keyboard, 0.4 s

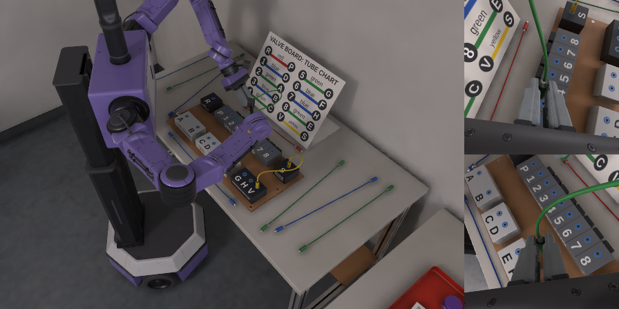R 26 1056 1011, -17 77 62, 96 0 27, 11. L 41 1057 1177, 47 77 -43, -68 2 -73, 11. Base. Camera 2045, -1 76 65, 100 2 0

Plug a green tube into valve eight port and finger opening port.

R> a35 f30 s26 i14 e5 j3 x11 L> d31 f29 s67 k10 q3 l11 x11
